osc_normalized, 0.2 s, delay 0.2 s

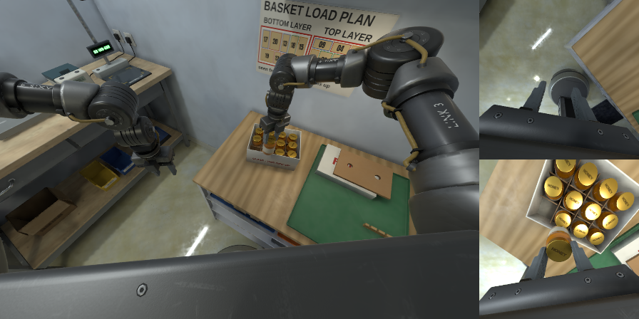R 584 -180 208, -1 0 -100, 38 -93 0, 45. L 442 240 220, 0 0 -100, 0 -100 0, 50. Base. Head -5 55. Camera 123 -6 726, 57 -5 -82, -8 -100 0

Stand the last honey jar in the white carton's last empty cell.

[0.100, 0.102, 0.003, -0.001, 0.001, 0.033, 0.38, 0.000, 0.000, 0.000, 0.000, 0.000, 0.000, 0.10, 0.000, 0.000, 0.000, 0.000, 0.000]
